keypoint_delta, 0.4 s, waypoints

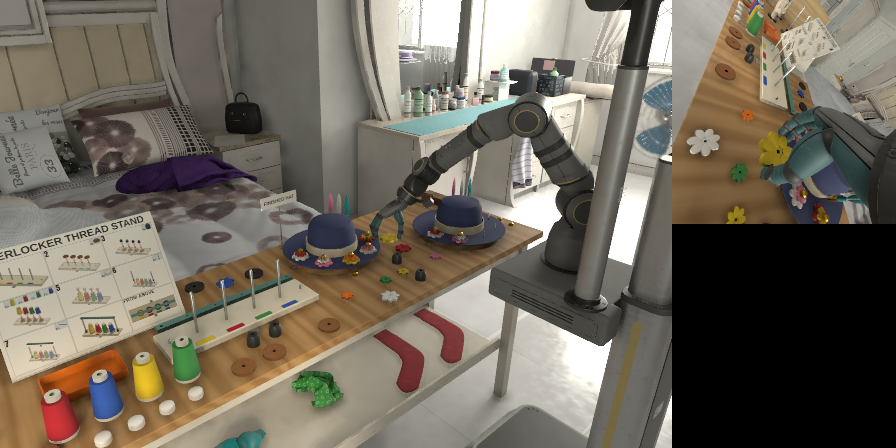R 138 626 1327, 0 100 0, -100 0 -6, 49, tips 12 9 104, 20 71 105, 5 70 105. Base. Camera 784, -1 40 92, 100 2 0

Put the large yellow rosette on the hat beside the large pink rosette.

R640507596486500502516501496t501515498i499492499m500493499
